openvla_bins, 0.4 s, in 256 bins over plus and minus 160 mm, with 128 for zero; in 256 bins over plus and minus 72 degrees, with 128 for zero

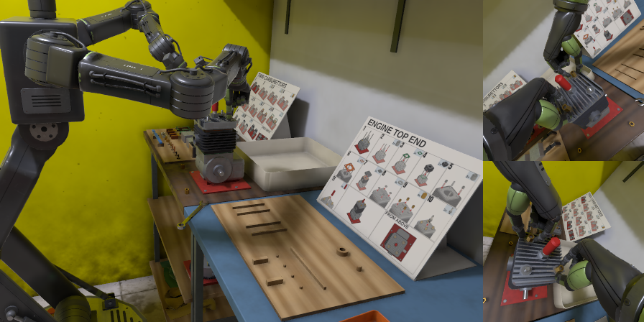R -35 -146 1296, -8 91 41, 12 -40 91, 7, tips 15 30 124, 15 64 125, 7 42 72, -9 40 63, -22 40 57. L -131 -165 1333, 4 95 31, -99 9 -13, 8, tips 15 -31 124, 15 -63 126, 6 -43 71, -10 -39 63, -21 -38 57. Base. Camera 559, 4 -94 -35

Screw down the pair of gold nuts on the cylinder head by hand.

129 128 129 131 62 104 20 128 128 128 128 128 128 128 129 129 128 128 130 129 128 129 128 128 128 130 61 104 20 128 128 128 128 128 128 128 128 129 128 128 130 128 128 130 128 128 128
